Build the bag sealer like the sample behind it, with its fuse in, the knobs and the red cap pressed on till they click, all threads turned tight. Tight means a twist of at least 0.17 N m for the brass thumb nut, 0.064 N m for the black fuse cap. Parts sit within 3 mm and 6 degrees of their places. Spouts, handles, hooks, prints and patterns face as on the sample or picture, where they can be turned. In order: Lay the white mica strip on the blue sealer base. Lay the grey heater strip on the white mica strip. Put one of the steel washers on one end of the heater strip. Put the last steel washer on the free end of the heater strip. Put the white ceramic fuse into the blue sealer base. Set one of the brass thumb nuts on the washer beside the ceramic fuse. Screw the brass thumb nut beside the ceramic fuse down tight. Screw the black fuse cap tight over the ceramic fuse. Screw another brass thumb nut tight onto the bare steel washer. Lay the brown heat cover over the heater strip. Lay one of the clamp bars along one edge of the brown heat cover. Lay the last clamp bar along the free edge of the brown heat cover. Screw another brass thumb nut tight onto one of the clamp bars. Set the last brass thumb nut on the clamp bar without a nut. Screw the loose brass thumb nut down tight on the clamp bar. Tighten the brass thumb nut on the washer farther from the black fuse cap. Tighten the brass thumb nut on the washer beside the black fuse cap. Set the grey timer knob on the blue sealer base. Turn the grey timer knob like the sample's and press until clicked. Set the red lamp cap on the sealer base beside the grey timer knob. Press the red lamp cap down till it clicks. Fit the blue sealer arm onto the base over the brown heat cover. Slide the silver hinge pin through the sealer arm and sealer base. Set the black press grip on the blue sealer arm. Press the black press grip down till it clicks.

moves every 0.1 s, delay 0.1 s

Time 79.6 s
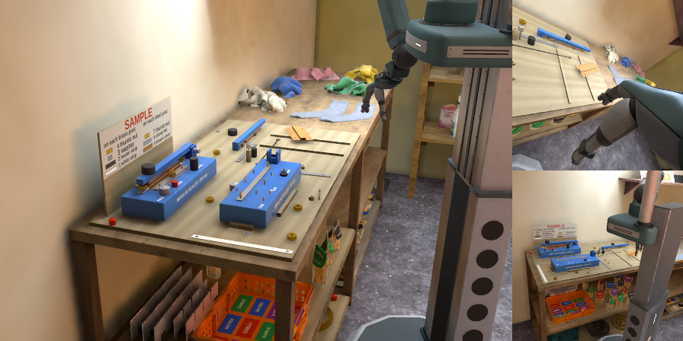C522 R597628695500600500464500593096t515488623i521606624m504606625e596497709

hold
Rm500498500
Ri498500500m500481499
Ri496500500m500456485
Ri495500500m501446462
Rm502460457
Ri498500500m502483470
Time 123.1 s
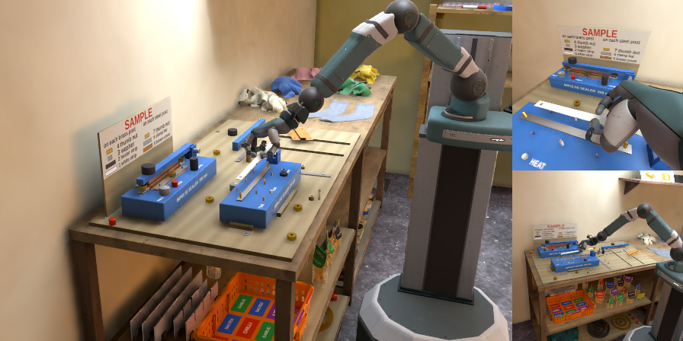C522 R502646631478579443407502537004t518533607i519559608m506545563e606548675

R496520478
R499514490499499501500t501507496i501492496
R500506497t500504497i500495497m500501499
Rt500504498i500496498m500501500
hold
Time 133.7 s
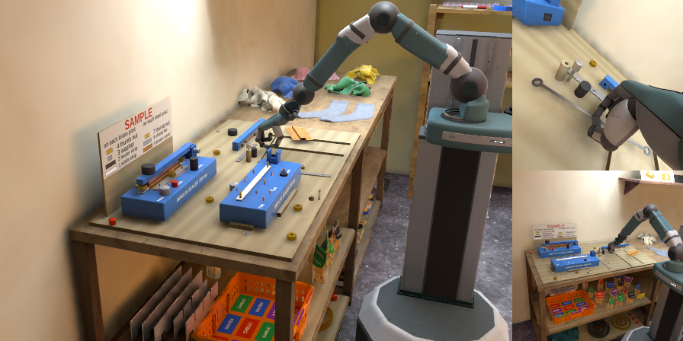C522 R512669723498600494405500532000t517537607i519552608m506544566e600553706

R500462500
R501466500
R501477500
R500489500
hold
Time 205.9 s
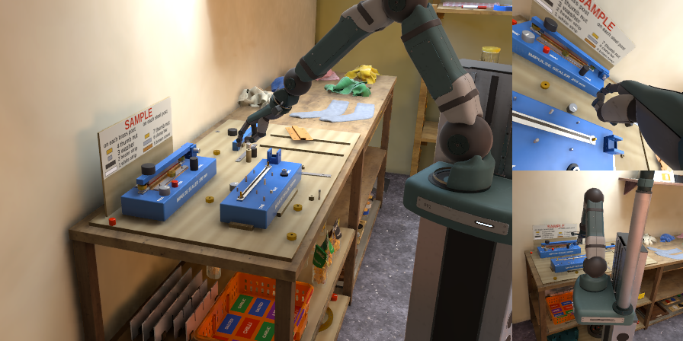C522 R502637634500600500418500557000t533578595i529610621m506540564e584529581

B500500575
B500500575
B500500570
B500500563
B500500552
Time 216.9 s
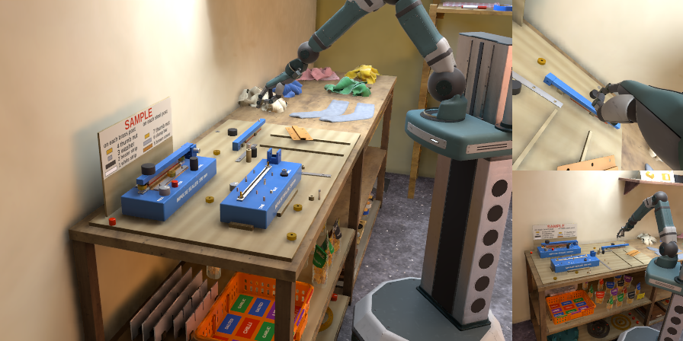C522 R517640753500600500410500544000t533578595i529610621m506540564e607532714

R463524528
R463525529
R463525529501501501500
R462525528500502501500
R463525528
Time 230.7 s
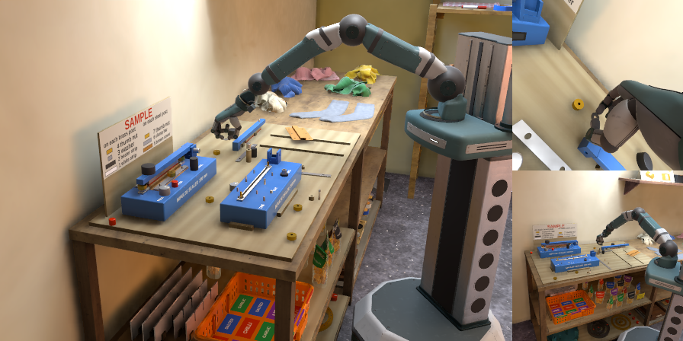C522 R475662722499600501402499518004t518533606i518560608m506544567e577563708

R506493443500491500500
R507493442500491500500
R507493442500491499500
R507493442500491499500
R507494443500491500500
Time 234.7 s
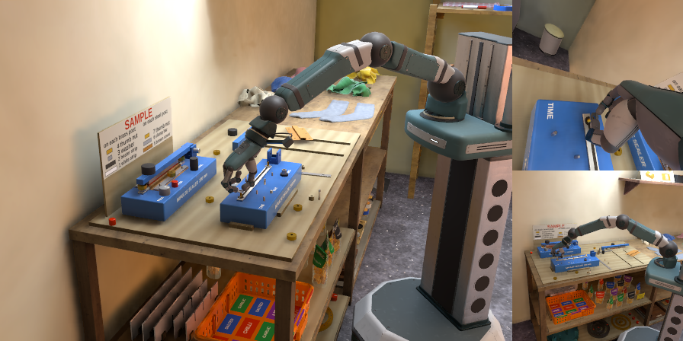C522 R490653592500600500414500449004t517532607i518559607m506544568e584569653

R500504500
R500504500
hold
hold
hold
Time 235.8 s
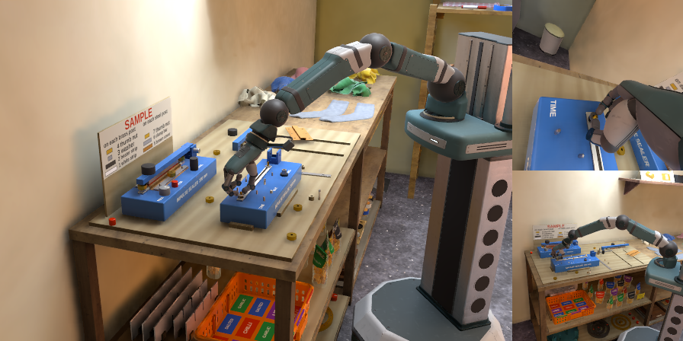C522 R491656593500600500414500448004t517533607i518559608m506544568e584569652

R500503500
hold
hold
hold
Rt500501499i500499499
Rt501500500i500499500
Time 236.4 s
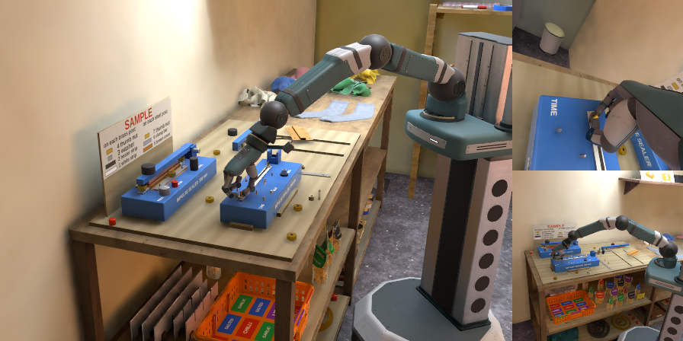C522 R491657593500600500414500449004t517533607i518559608m506544568e584570652

Rt500498500i500502500
Rt500495500i500505500
Rt499497500i499505500m500500501
R500500501t500499500m500500503
Rm500500505
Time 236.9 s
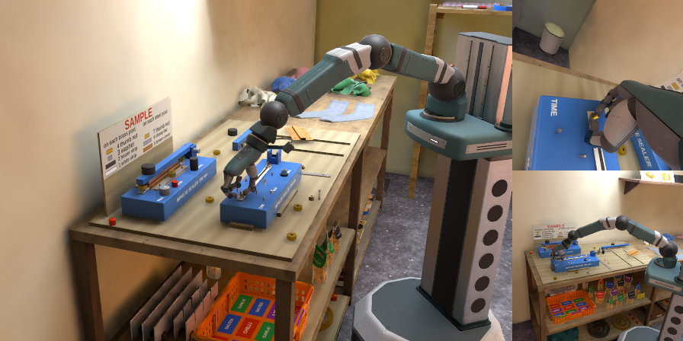C522 R490657592500600500414500448010t517529607i518563608m506544568e584570652

hold
R500497500
R500491500m500500502
R500484500
R500477500
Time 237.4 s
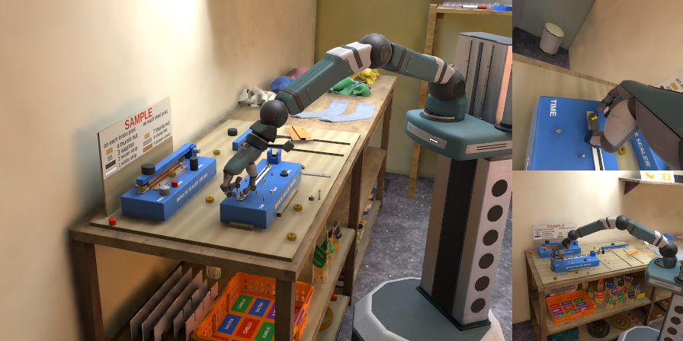C522 R490656593500600500414500449010t517529607i517564608m506544573e584569652

R500480500
R500489500
hold
hold
hold
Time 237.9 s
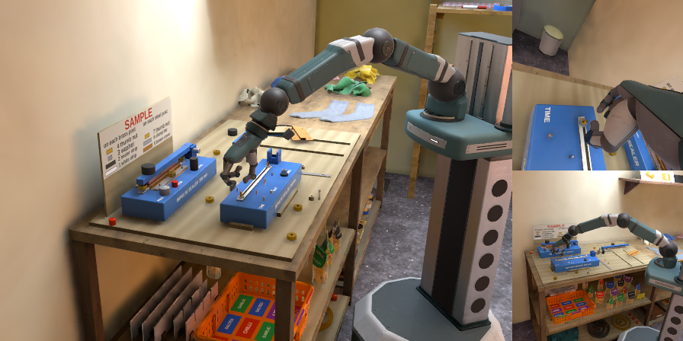C522 R490648593500600500414500449010t517529607i517564608m506543574e585566653

Rt501499501i500501502
Rt501493509i498509511
Rt501479517i497524517
Rt501469515i498533512
Rt500468507i500526504
Rt497480500i501516498
Rt497490498
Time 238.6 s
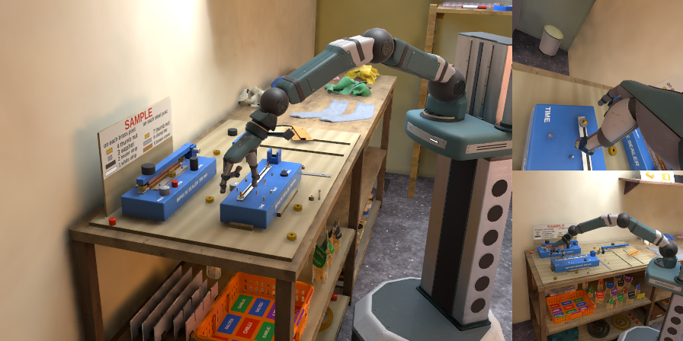C522 R490648592500600500414500449058t519498625i515599625m506544574e585566653

hold
hold
hold
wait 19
R507496504501499500500t500517501i500489500
R514493508502497501500
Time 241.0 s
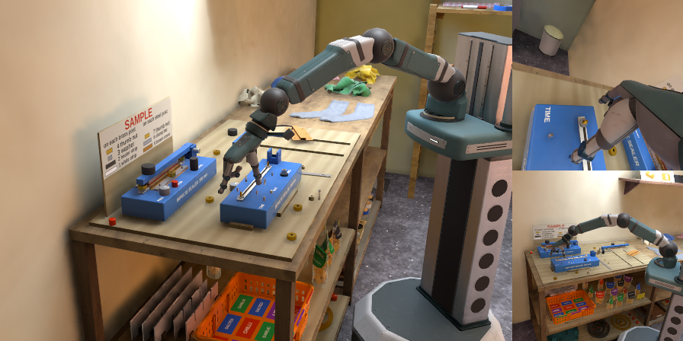C522 R490648592500600500414500449069t516488623i515602625m506544574e585566653

R519494510502495502500t499515501i500489500
R521499511503495503500t499514500i500490499
R522502511503494503500t500515500i500488500
R522503511503494503500t500514500i500488500
R522503512503495503500t500510500i500488500
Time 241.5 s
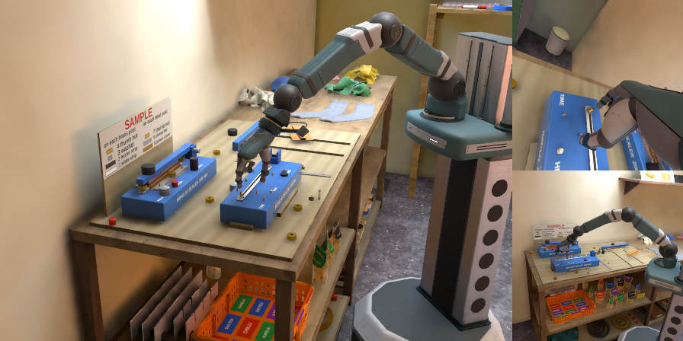C522 R500647598495600504419499442035t515513624i515583625m506544574e591554656

R521504512503495502500t500508500i500488500
R522504511503494502500t500508500i500488500
R522505511503494503500t500503500i500495500
R522505512503494503500t500504499i500495499m500500499
R522505512503495502500t500503500i500497500m499500500
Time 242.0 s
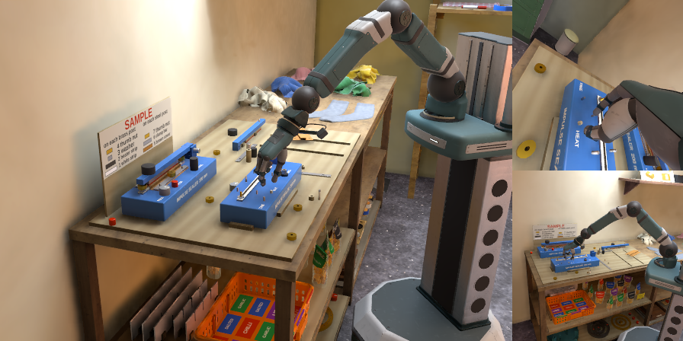C522 R511649604489599509425497434013t515527624i515566625m506544574e597545659

R521504511503495502500t500503500i500497500m499500500
R522504511503494503500t500503500m500500501
R522504511503494503500t500503499i500496499m501500500
R522504511503494503500t500501500i500499500
R522505511503494502500t500502499i500497499m500500499
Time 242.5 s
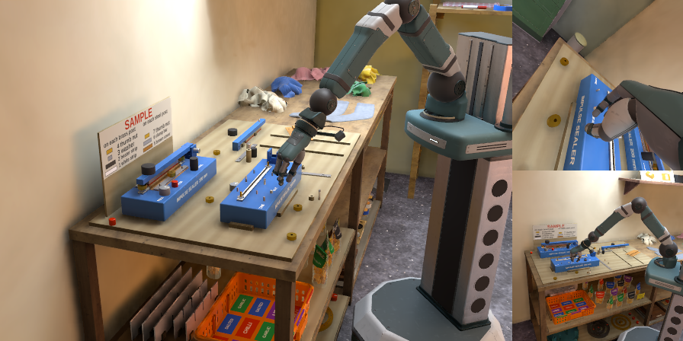C522 R523651610482598512433497426007t515531624i516562625m506543574e603539662

R522505512503495502500t501505499i501495499m500500497
R522505512503495503500t500501500i500499500m499500500
R522505512503494503500t500503500i500498500m500500499
R522505511503494503500t499497501i499504501m500500502
R522505511503494503500
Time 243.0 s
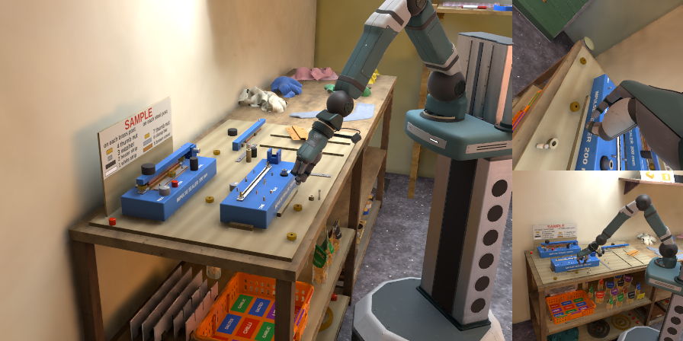C522 R534654616475596516441498419002t516534623i516558625m506543573e608534664

R521505512503494503500
R522505512504494502500i500502500
R521504511503495502500
R519504510503495503500
R512503507
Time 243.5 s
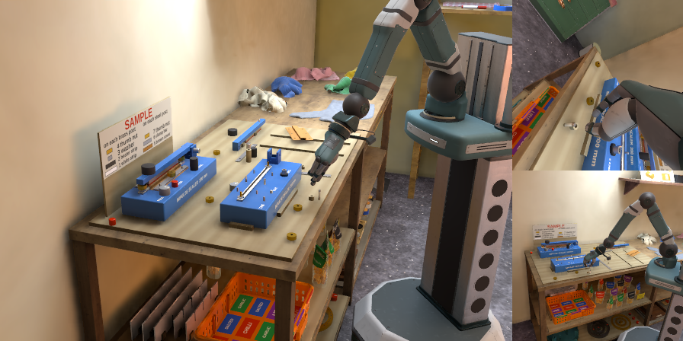C522 R545656623468593518450500414006t515531624i516562625m506544574e612531666

hold
hold
hold
R499507499
R498515499
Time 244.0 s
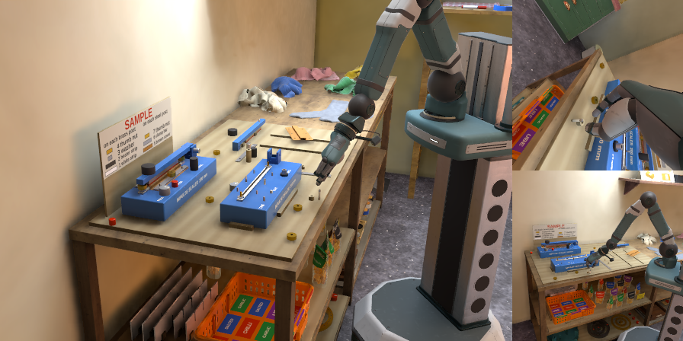C522 R548657624466592519452500412006t515531624i516562625m506544574e613530667

R498517499
R499513500
R500509501
R500507500
hold
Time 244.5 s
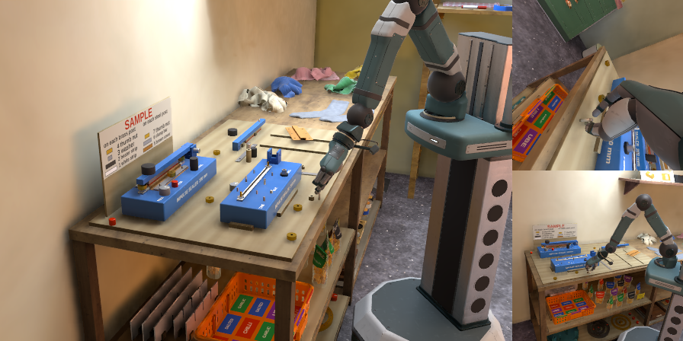C522 R548664624466592519452500412006t515531624i516562625m506544574e609534663

hold
R500500500
Rt500505500i500496500
hold
Ri500496500
Rt500504500i500496500
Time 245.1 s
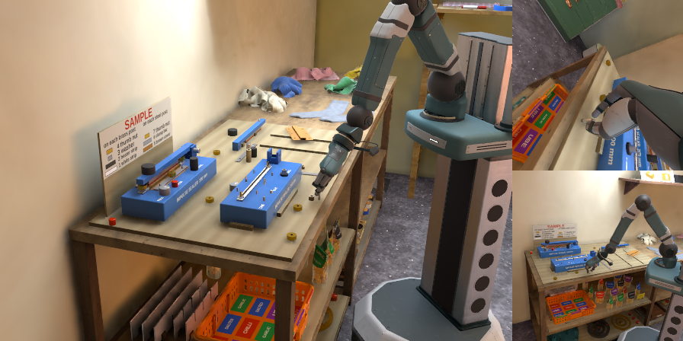C522 R548665624466592519452500412002t515535624i516559625m506544574e608535663

Rt500504500i500496500
Rt500504500i500496500
Rt500501499i500498499
Rt501505498i501495498m500500498
Rt501506498i501494498m500500497
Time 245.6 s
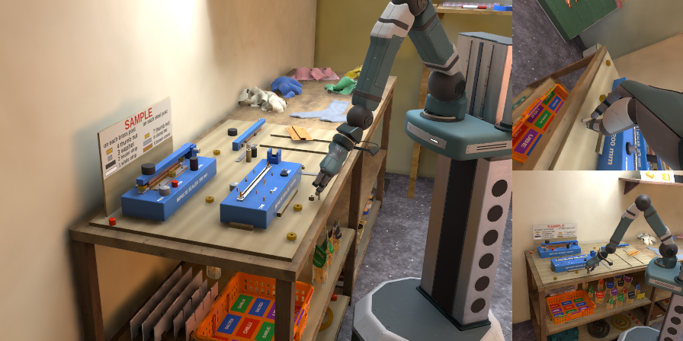C522 R548665624466592519452500412000t515538625i516556626m506544574e608535663

Rm500500497
Rm500500497
Ri501494498m500500497
Rm500500497
hold
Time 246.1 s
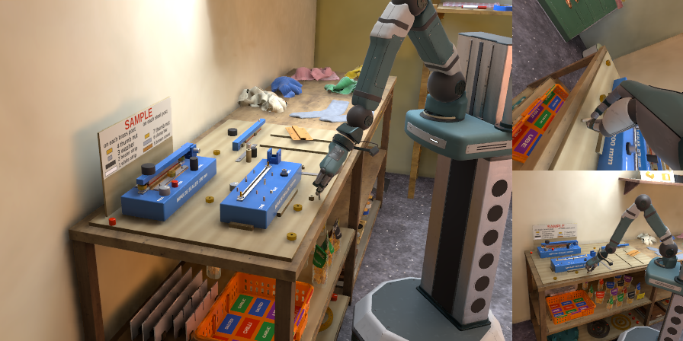C522 R548665624466592519452500412000t515538624i516555625m506544569e608535663

Rm500500497
R500499500
R500497500
R500495500m500501498
R500493501
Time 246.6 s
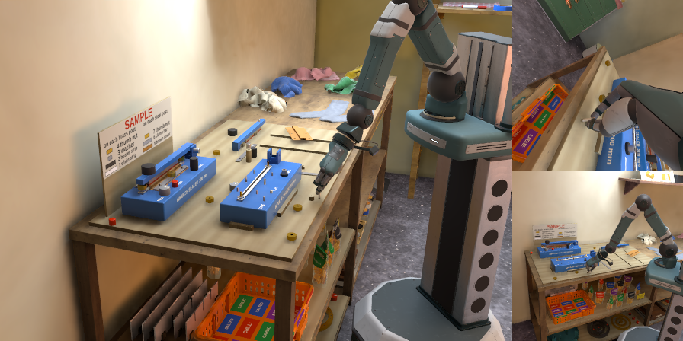C522 R548664624466592519452500412000t515538624i516555625m506544566e608535663

R500491501
R500490500
R497489501500501499500
R491489503500504497500
R484486506500507495500
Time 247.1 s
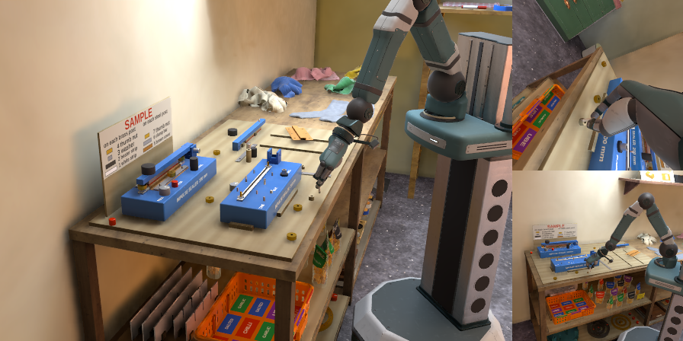C522 R547659624467593519451501413000t515538624i516555625m506545565e611532665

R478484508500509493500
R474481510500511491500
R471478511500513490500
R468476512500513490500
R467476513500514490500
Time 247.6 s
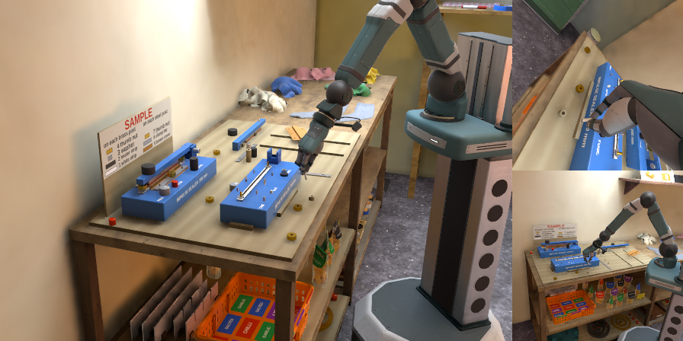C522 R535649629486596523436509424000t515538624i516555625m506545565e611531670

R469479512500513491500
R472482511500512492500
R477489510500510493500
R483497508500507495500
R489502505500504498500
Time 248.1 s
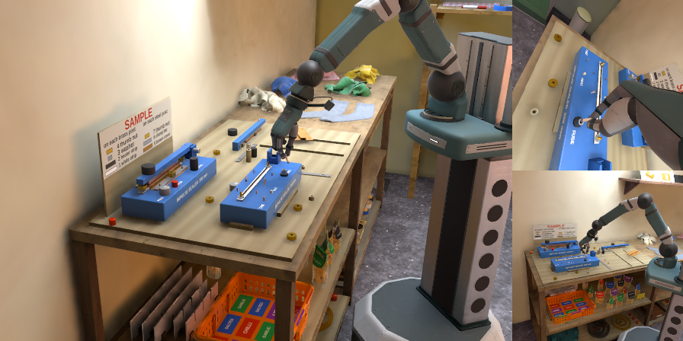C522 R521641634506597524424520439000t515538624i516555625m506545565e605533672

hold
R499500501
R500500501500500500500
hold
hold
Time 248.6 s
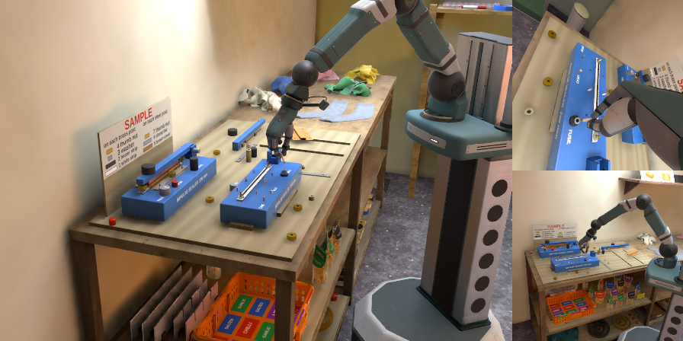C522 R519641635508597523422521441000t515538624i516555625m506545565e603535672

R501504501499502500500
R501507501498504500500
R500509501498505500500
R500508501498504500500
R501505501499503500500
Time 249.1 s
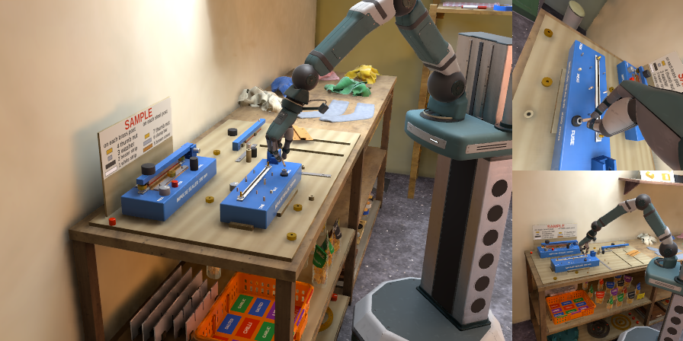C522 R520644635509597520419520444000t515538624i516555625m506545565e602535672

hold
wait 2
R499500500
R498501501
R498502501
hold
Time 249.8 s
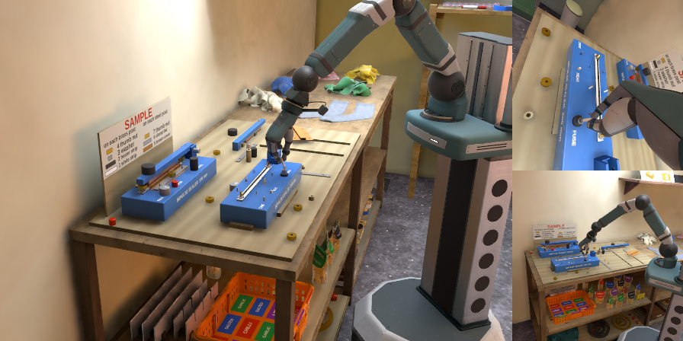C522 R520645636510598520418519446000t515538624i516555625m506545565e602536672

R499501500
R499501500
hold
R500501500
R500501500
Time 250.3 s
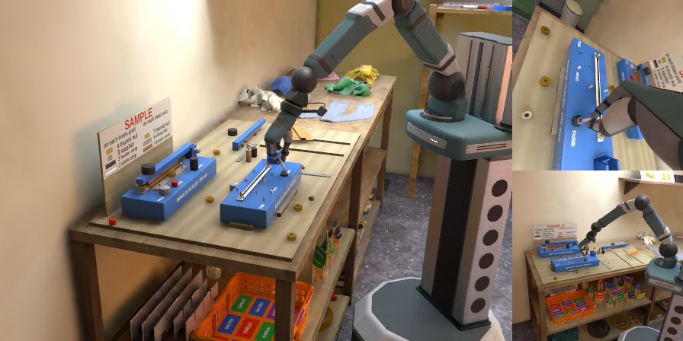C522 R519646636510598520418519446000t515538624i516555625m506545565e601536672

R500502500
R501501500501496503500
R503500499501492506500
R504499498501491507500
R504499498501492507500
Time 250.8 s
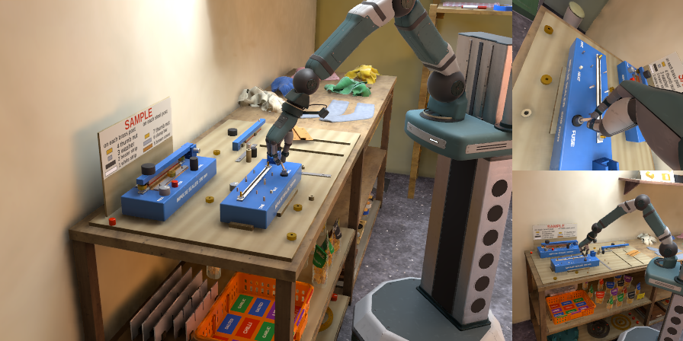C522 R519646636505598521421516441000t515538624i516555625m506545565e602536672

R503500499501493507500
R504501500501493507500
R504501499501494508500
R503500499500494508500
R503501500500495507500
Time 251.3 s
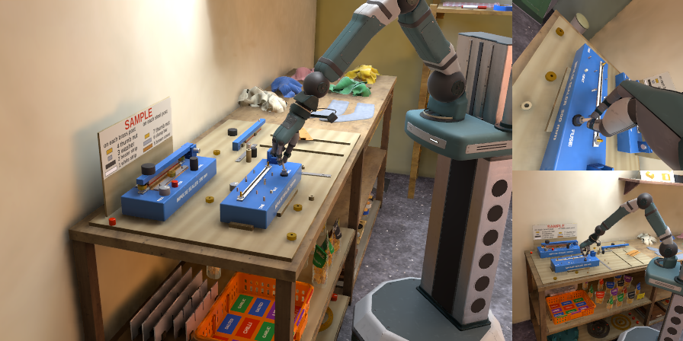C522 R521646635489597523428507432000t515538624i516555625m506545565e605533672

R504502500500495507500
R504502500500496507500
R503502500500496507500
hold
R500500500500499502500
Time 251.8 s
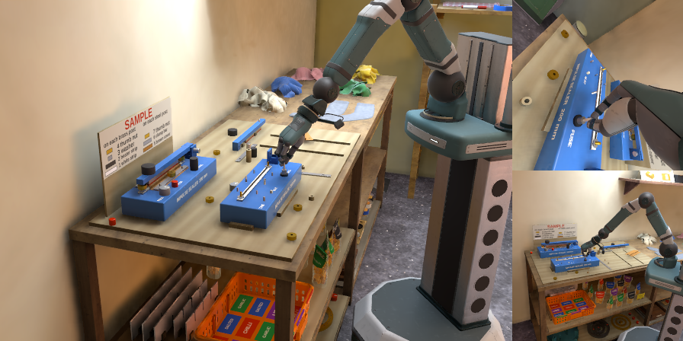C522 R522647635474594521433498426000t515538624i516555625m506545565e607532672

R500500500
hold
R500499500
R500497500
R500495500
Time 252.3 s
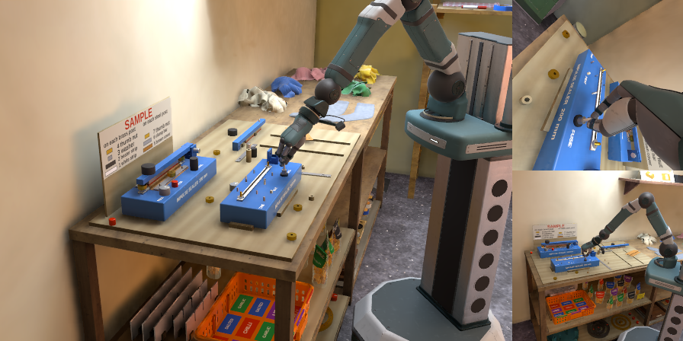C522 R522647635472594521434497425000t515538624i516555625m506545565e607532672

R500496500
hold
hold
R499500501500502497500
R498499501499504495500
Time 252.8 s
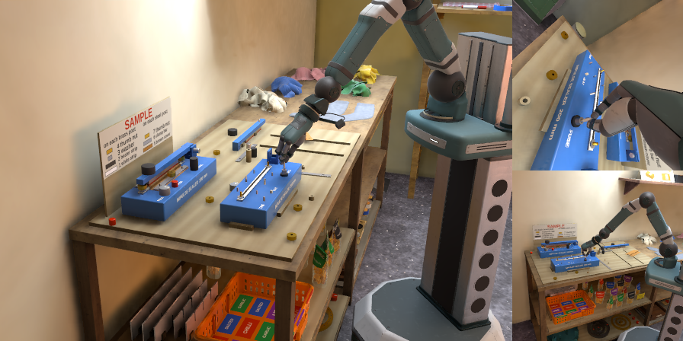C522 R522646635472594521434497425000t515538624i516555625m506545565e608531673

R497499501498506493500
R497499501498507492500
R497499501498509491500
R496499501498510489500
R496499501498510489500
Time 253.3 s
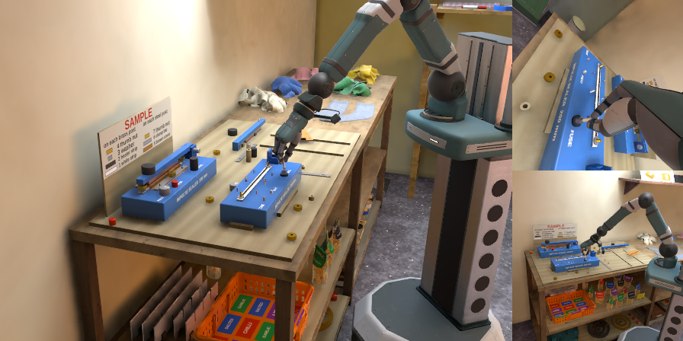C522 R521646635487597520426504433000t515538624i516555625m506545565e606533673

R496499501498510489500
R496499502498510491500
R497499502499509492500
R498500501499507493500
R498500501500506495500
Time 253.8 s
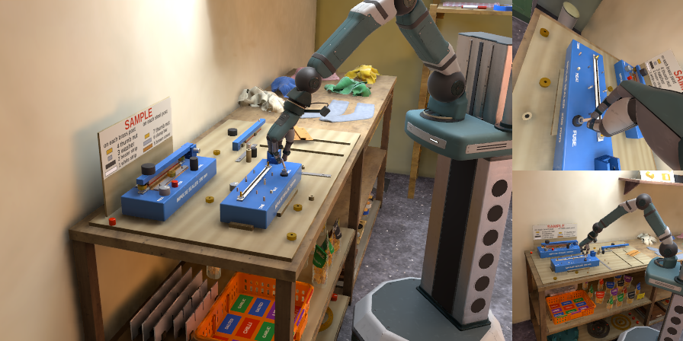C522 R520645636508598518417517447000t515538624i516555625m506545565e603535672

R498500501500503497500
R499500501500501499500
hold
hold
R500500499
R500501499
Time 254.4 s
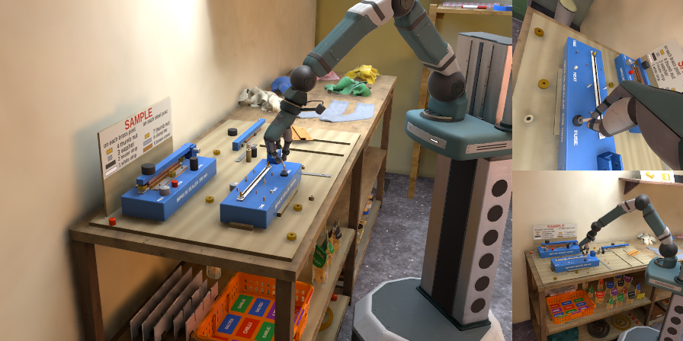C522 R519645636514598517415521451000t515538624i516555625m506545565e601536672

hold
R500502500
R499502500
hold
R499501501
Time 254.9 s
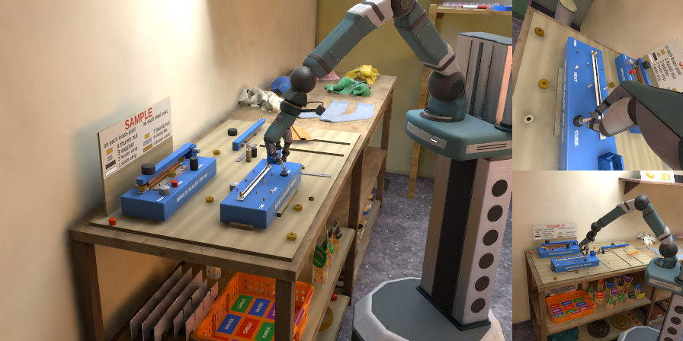C522 R519646636514598517415521451000t515538624i516555625m506545565e601537672

hold
hold
R500501500
R501500499501496503500
R503500498502492506500
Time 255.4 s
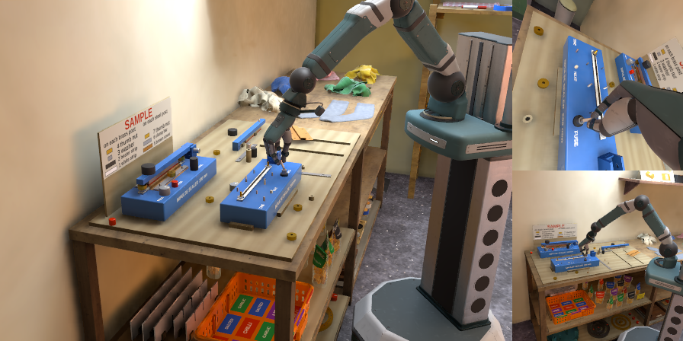C522 R519647636514598517415520451000t515538624i516555625m506545565e601537672

R504499498502490507500
R504500498502491507500
R503500499501492507500
R503500499501493507500
R504501499501493507500
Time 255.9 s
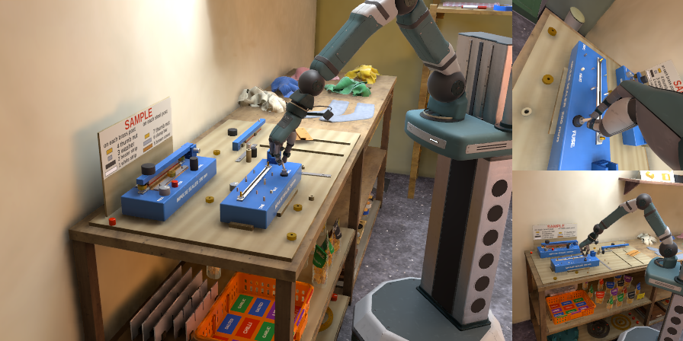C522 R520646635498598521422512438000t515538624i516555625m506545565e603535672

R504501499501494508500
R503501499500494508500
R503501500501495507500
R503502500501495507500
R503502500500496507500
